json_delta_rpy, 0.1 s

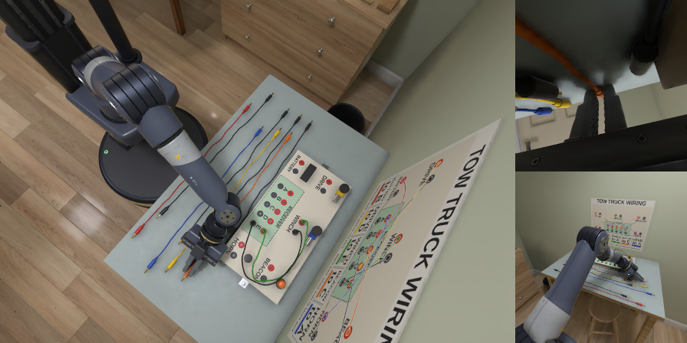R 616 -279 15, 2 -83 -56, 100 2 0, 10. Base. Camera 708 -176 831, -13 29 -95, 80 59 7

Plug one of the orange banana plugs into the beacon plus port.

{"arm": {"position": {"x": 0.0, "y": -0.1, "z": 4.5}, "rotation": {"roll": 0.3, "pitch": 0.1, "yaw": 0.0}, "grip": 0.00}}
